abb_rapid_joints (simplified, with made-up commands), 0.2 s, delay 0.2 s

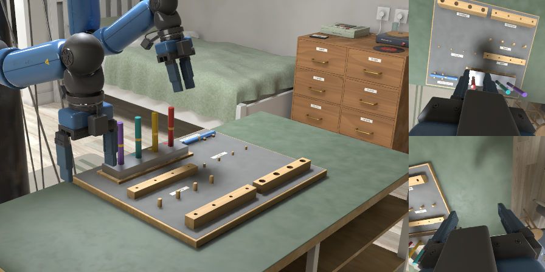R joints -5 30 78 -1 -108 4, 611 -186 1014, 0 0 -100, 0 -100 0, 94. L joints 10 -7 132 4 -105 -8, 436 252 1055, 34 1 -94, 0 -100 0, 34. Torso joints 811. Base. Camera 1453 -784 1474, -63 69 -36, 73 68 3
T_ROB_R: MoveAbsJ [-4.6,29.6,78.4,-0.5,-107.7,4.4], v10, fine, tool0;
T_ROB_R: g_MoveTo 94.0;
T_ROB_L: MoveAbsJ [10.1,-6.7,131.7,3.9,-104.9,-8.2], v10, fine, tool0;
T_ROB_L: g_MoveTo 33.9;
Set_torso [810.8];
Set_base [0.0,0.0,0.0];

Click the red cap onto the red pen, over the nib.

T_ROB_L: MoveAbsJ [10.1,-7.0,131.5,3.9,-104.4,-8.3], v10, fine, tool0;
